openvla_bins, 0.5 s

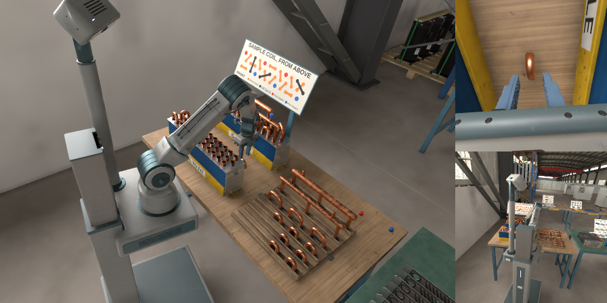R 81 13 1607, -7 78 62, 78 -34 52, 34. Base. Camera 1097, 6 -77 -64

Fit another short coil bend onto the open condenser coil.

127 133 132 130 129 127 78 128 128 128
